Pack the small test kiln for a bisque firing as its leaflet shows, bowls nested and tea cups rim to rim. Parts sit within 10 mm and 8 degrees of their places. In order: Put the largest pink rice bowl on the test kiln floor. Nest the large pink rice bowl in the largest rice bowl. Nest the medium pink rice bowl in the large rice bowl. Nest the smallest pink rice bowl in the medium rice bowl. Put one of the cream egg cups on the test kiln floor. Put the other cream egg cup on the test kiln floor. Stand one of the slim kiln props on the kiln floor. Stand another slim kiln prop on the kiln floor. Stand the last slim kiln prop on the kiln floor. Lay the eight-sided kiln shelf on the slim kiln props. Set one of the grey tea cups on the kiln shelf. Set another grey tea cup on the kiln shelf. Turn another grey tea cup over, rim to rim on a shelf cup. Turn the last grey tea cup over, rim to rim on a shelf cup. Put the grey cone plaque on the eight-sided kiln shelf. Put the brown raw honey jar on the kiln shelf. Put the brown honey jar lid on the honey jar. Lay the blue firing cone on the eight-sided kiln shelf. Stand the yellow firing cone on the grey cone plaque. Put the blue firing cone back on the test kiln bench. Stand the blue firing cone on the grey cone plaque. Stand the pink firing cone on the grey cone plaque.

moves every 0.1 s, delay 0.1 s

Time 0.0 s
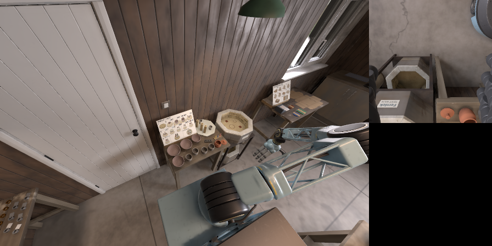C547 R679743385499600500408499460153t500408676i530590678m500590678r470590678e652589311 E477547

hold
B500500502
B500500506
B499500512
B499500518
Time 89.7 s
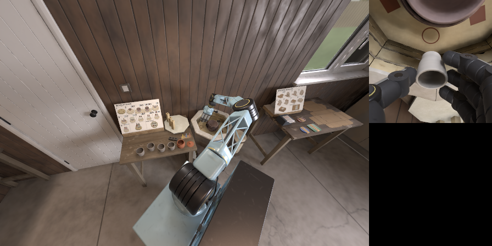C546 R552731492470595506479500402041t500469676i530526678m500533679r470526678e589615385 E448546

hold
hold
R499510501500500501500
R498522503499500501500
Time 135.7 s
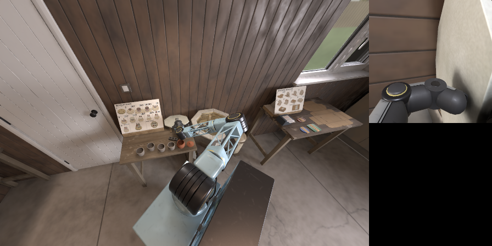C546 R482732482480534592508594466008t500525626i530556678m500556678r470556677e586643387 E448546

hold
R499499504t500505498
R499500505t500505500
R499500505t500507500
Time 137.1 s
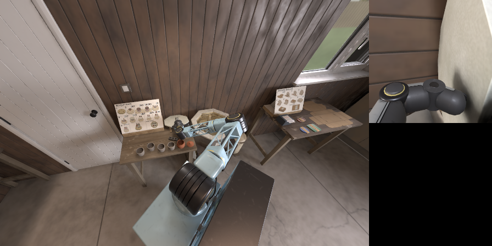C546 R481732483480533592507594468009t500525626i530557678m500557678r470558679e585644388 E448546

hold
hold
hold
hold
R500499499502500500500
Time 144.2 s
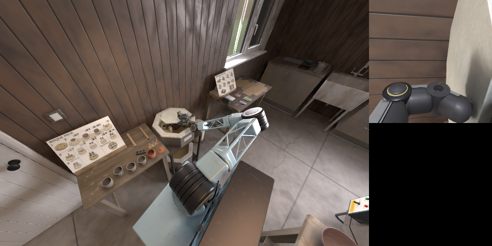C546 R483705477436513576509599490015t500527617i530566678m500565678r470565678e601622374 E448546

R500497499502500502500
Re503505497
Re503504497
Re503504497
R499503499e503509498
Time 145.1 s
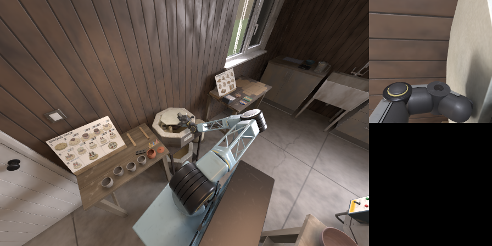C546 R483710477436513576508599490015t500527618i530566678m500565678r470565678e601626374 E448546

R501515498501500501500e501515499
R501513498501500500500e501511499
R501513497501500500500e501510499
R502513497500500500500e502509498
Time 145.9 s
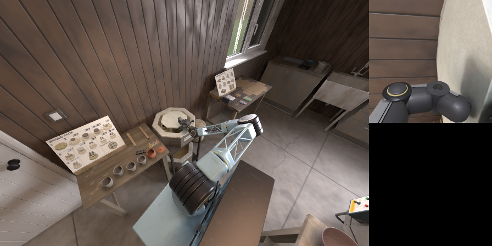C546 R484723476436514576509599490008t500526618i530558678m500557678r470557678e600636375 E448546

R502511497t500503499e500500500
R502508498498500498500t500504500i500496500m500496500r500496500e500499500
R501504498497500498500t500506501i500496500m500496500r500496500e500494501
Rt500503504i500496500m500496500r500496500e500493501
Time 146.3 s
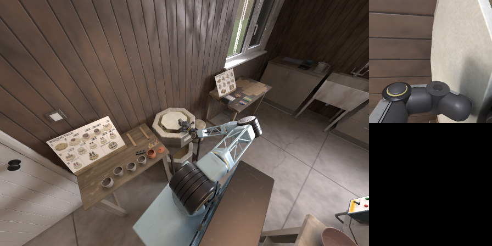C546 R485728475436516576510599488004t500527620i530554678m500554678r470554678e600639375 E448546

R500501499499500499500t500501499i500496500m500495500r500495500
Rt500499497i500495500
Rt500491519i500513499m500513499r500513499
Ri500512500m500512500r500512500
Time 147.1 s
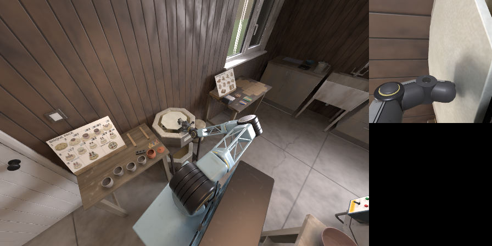C546 R485728475437518575512598486030t500516645i530570677m500570676r470569677e600637375 E448546

R500499499t500481517i500509499m500514497r500514497
Rt500480513i500509498m500514496r500514496
Rt500482510i500508499m500513496r500513496
R502501499t500481508m500510497r500510497
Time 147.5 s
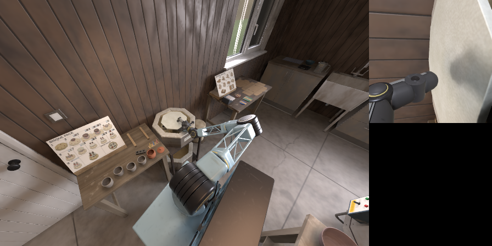C546 R485727476437518575512598486067t500495666i530583675m500585674r470585674e599637376 E448546

R502501498t500481507i500504500m500504500r500505499
Rt500480506i500504500m500498503r500499502
hold
R502500498498500498500t500477504i500504499r500497503
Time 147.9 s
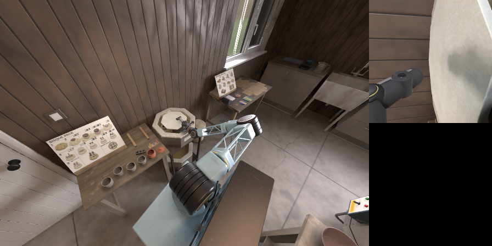C546 R485728476437518575512598486092t500475674i530589674m500590674r470589674e599637376 E448546

R501500499495500495500t500477504i500504500m500499502r500498503
R500499500491500493500t500478502i500505499m500503500r500500502
R498499500489500491500t500481500i500505499m500506499r500506499
R497498501489500490500t500485498i500506498m500508497r500509496
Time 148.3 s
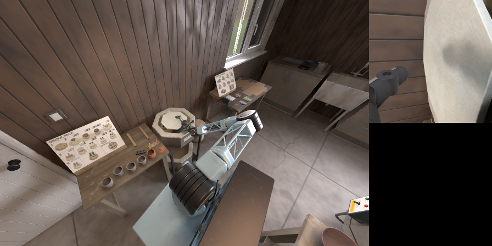C546 R485728476439529574518596478115t500452677i530594674m500590675r470588677e598630378 E448546

R498498501492500493500t500491498m500508497r500510496
Ri500505499m500507498r500508497
Rt500500499i500504499
R500500500t500501499i500504498m500504498r500505498
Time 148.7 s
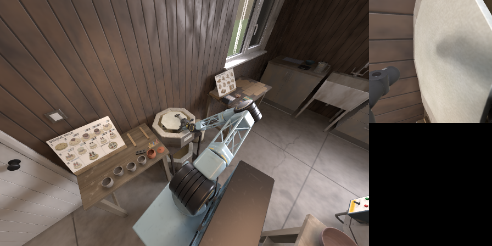C546 R485728476441540570525592469135t500441675i530600672m500599672r470599672e591616383 E448546

R499499501498500498500t500502499i500505498m500505498r500505498
R499499503494500495500i500505498m500505498
R498497504491499492500t500502499r500504499
R497496503489499491500t500502498i500504498m500504498r500504498
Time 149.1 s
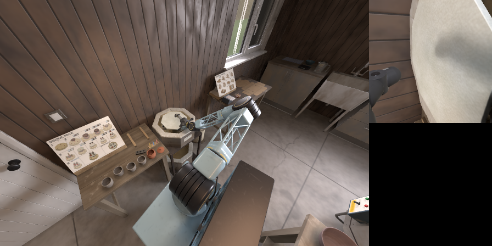C546 R484728476443546568529589465138t500444674i530606670m500605670r470604670e589612384 E448546

R498494502488500490500i500504498m500504498r500504498
R498491503488501489500t500502499i500504498m500504498r500505498
R496488504488500489500t500503499i500504498m500504498r500504498
R495484504488500489500t500501499m500504498r500504498
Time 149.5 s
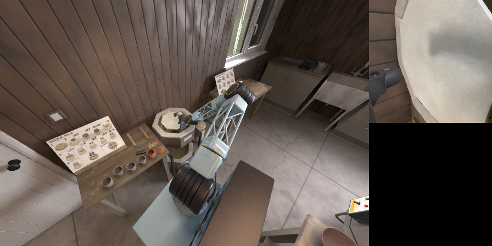C546 R484726477450563559541577452140t500446672i530611667m500609668r470611668e574593390 E448546

R496478504488500490500t500499499i500502499r500503498
R496472504489500491500t500499498m500503498
R496468504491500492500t500501499r500502499
R497467503493500493500t500502499i500499501m500500501r500499500
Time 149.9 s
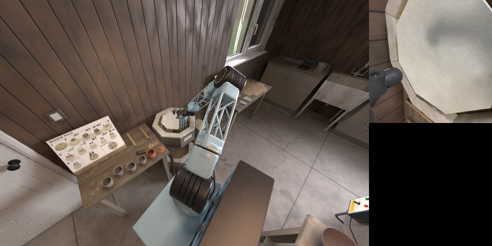C546 R483717479459577548550563441145t500446671i530614666m500614665r470615665e557573391 E448546

R498476501495500496500t500504499m500499501r500498501
Rr500499500
R501499500r500499500
Rt500500501
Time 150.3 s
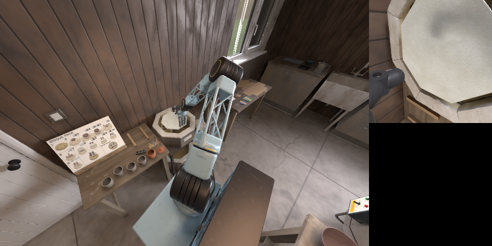C546 R482709479463582544552557437140t500450670i530613666m500613666r470614665e548562388 E448546

Rt500498502
hold
Rt500497502
R500501500t500497502
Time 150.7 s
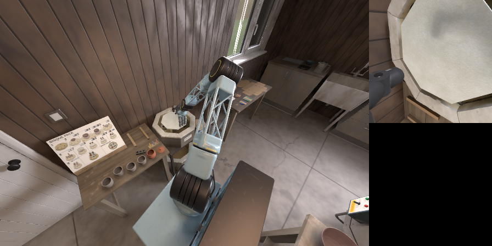C546 R482709479463582544552557437142t500448672i530613666m500613666r470612666e548563388 E448546

Rt500496502
Rt500496502
Rt500497501
hold
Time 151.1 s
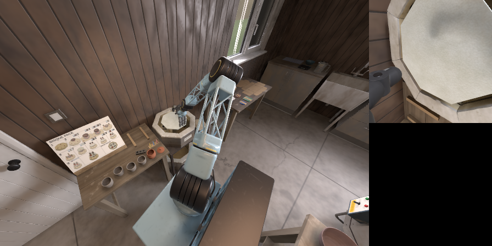C546 R482710479463582544553558437147t500443674i530613666m500613666r470612666e548563388 E448546

R498500497500500499500t500485502i500475512m500475512r500476513
R489501487499500498500t500489502i500471512m500471512r500472513
R478503476498500497500t500495501i500472509m500472509r500472510
R468505464498500496500t500501500i500483503m500483503r500482503
R463505459498500495500t500497500i500488500m500488500r500488500
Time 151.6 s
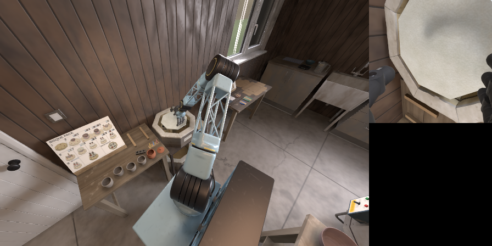C546 R478710474464583543554556437129t500434676i530586678m500586678r470587678e542559388 E448546

R462505456497500495500t500492500i500489500m500489500r500490500e441477495
R461505455496500495500t500481500i500489500m500489500r500490500e444481493
R462506455496501495500i500490500m500489500r500489500e445484492
R461506456497501494500i500489500m500489500r500489500e445487491
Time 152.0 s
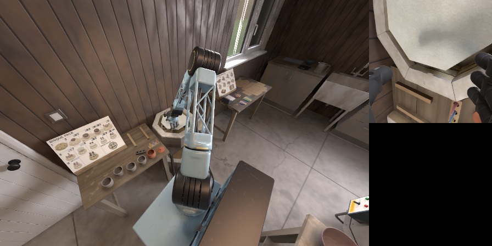C546 R464712457469586540557550435121t500427677i530571678m500571678r470572678e520551386 E448546

R461506456497500494500i500489500m500489500r500489500e447489490
R461506455496500495500i500489500m500488500r500489500e448491489
R462505456497500495500t500508500i500501500m500499500r500499500e450492487
R461505455497500495500t500517501i500498500m500497500r500498500e452495487
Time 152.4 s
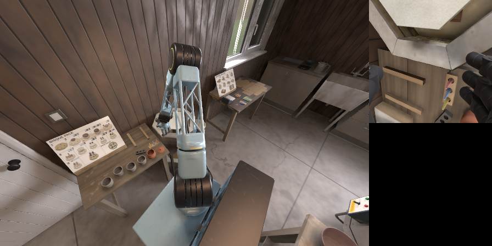C546 R448715439476590536560543433119t500416676i530558678m500558678r470559678e499546383 E448546

R462506455497501494500t500508500i500498500m500498500r500498500e455497487
R461506456496501495500t500506500m500495500r500495500e459499488
R462506456496501495500t500505499i500496500r500495500e463502490
R461506456497500495500t500508499i500496500e466503491
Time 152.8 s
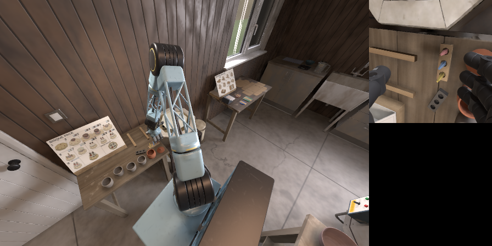C546 R435717423482593533562537431106t500427677i530557678m500555678r470557678e482545378 E448546

R462506455497500495500t500510500e461503486
R462507455497501495500t500511500e455503481
R461506455497501495500e455503479
R461506456497501495500t500507500e460505482
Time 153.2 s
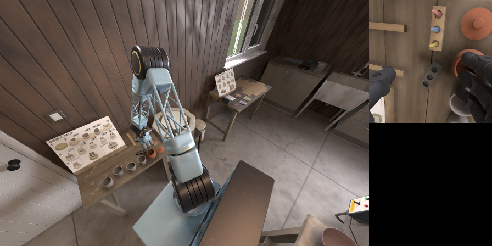C546 R417720403489595529564529429093t500436676i530553678m500553678r470553678e466546372 E448546

R462506456497501495500t500505500e465508486
R462505456497501495500t500504500
R462505456497500495500t500507500i500495500m500495500r500495500
R462506456496500495500t500500499i500500499m500499500r500499500
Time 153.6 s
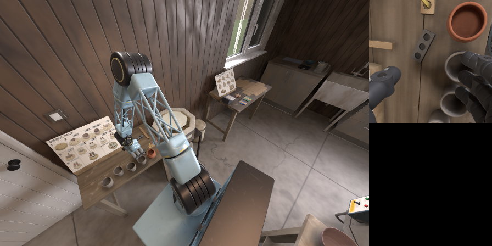C546 R402722385497597525565521427086t500443676i530553678m500553678r470553678e451549366 E448546

R462506457496501496500t500501500i500501500m500501500
R462506456497501496500r500502500
R462506456497501495500i500501500
R461506455497501495500
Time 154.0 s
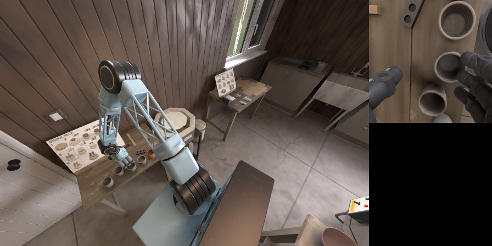C546 R388724369502598521565514426083t500445676i530552678m500552678r470551678e440556363 E448546

R462506457497501495500
R462506456497501496500
R463506456497501496500
R466506460497501496500
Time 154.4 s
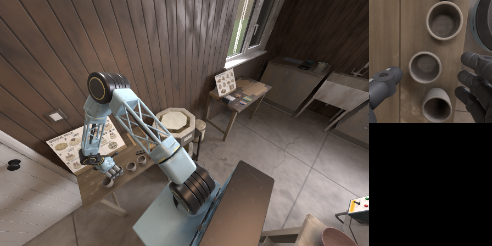C546 R373727351510598517565506424084t500445676i530552678m500553678r470552678e428565359 E448546

R472504469498500497500
R481503479499500498500
R491501489
hold
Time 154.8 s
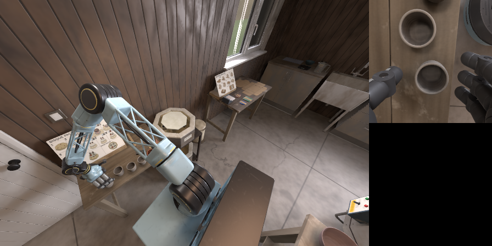C546 R360729335516598514565500424084t500445676i530552678m500553678r470552678e418573354 E448546

hold
hold
hold
R499498499497500503500
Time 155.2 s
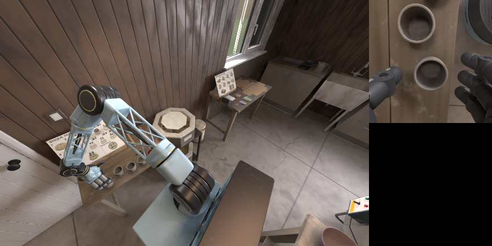C546 R359729334516598514565500424084t500445676i530552678m500553678r470552678e418574354 E448546

R498497498494500506500
R498495497492500509500
R497497496492500510500
R497506497493500509500
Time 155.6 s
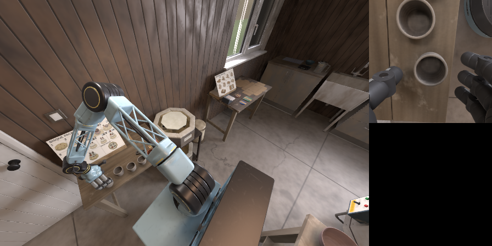C546 R358728333509599507565500424084t500445676i530552678m500553678r470552678e422572357 E448546

R499517498495500506500
R500527499497500503500
R499531500
R500528500
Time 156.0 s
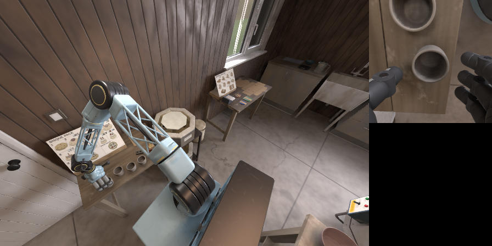C546 R357734332500600500564500424084t500445676i530552678m500553678r470552678e424575362 E448546

R500521500
R501511500
hold
hold
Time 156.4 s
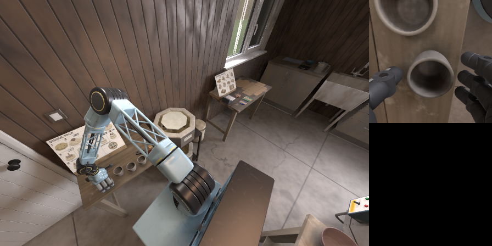C546 R357743332500600500564500423084t500445676i530552678m500553678r470552678e420581362 E448546

hold
hold
hold
R499499500
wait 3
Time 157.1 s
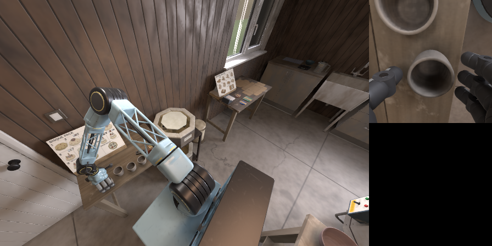C546 R357743332500600500564500423084t500445676i530552678m500553678r470552678e420581362 E448546

Rt500503500i500496500m500497500r500497500
Rt500507500i500493500m500493500r500493500
Rt500510500i500490500m500490500r500490500
Rt500512500i500489500m500488500r500488500
Rt500502500i500499500m500499500r500499500
Rt500502500i500499500m500499500r500499500
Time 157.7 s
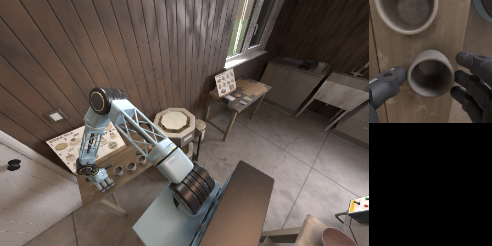C546 R357743332500600500564500423067t500454676i530543678m500544678r470543678e420581362 E448546

Rt500504499i500499500m500498500r500500499
Rt500506499
Rt500507499i500496500m500495500r500496500
Rt500507499m500494499
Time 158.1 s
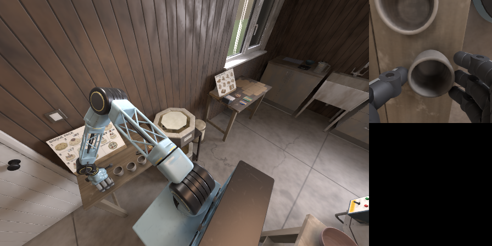C546 R357743332500600500564500424065t500456676i530541678m500544678r470541678e420581362 E448546

R500496500i500497499m500493499r500497500
R500488500i500497500m500492499r500497500
R502475503m500491499
R505462508500499500500t500506499i500498500
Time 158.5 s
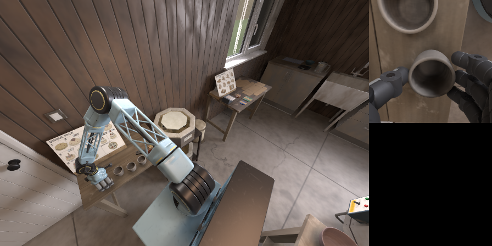C546 R357740332500600500564500424064t500457676i530538678m500544679r470538678e421580362 E448546

R510456516500497500500t500507499
R515456525500495500500
R521462534500494499500
R524468540500493499500
